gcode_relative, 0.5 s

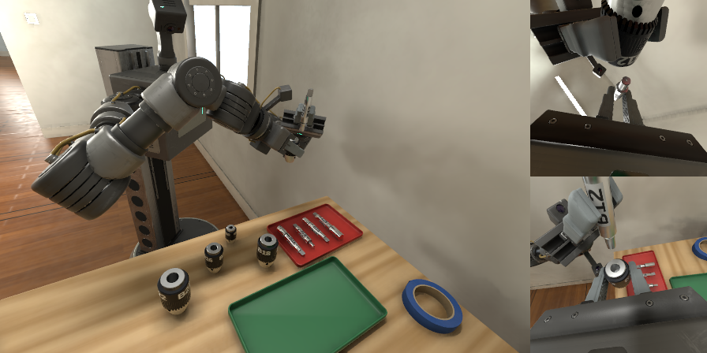R 563 -278 262, 54 62 -57, 75 -66 0, 35. L 578 -264 355, 8 -78 62, 100 7 -5, 16. Camera 620 -833 520, -18 83 -53, 96 26 8

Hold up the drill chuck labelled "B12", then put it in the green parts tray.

T1 G91 G1 X0.0 Y0.0 Z0.0 A0.0 B0.0 C0.0 S25.4
T2 G91 G1 X-14.6 Y-6.5 Z-9.9 A-4.7 B-2.4 C-2.2 S0.5
